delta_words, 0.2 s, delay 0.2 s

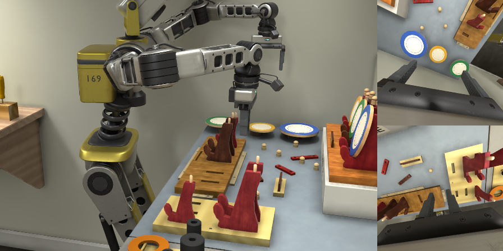R 154 413 1233, 0 100 0, -25 0 -97, 29. L 292 349 1793, 0 100 0, -100 0 5, 110. Base. Camera 640, 0 31 95, 100 0 0

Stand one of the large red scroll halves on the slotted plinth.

R right 9 up 5 near 97 tipaway 0 L right 0 B500500500
